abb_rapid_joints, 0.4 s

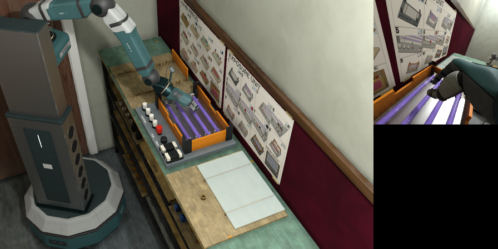R joints 97 65 90 -30 44, 14 -689 949, 36 -45 -82, -64 -76 13, 7, tips 15 31 125, 15 63 126, 7 43 74. Torso joints 811. Base. Camera -1446 -933 2225, 72 14 -68, 19 -98 0
MoveAbsJ [96.7,65.3,89.8,-30.1,43.5], vmax, fine, tool0;
g_MoveTo 6.9;
Set_thumb [14.5,31.1,124.7];
Set_index [15.2,62.7,125.6];
Set_middle [6.7,43.3,73.9];
Set_torso [811.2];
Set_base [0.0,0.0,0.0];

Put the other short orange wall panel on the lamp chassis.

MoveAbsJ [88.5,61.1,101.7,-38.3,33.3], vmax, fine, tool0;
Set_thumb [14.6,31.2,124.7];
Set_index [15.1,62.1,125.1];
Set_middle [6.7,43.5,74.0];
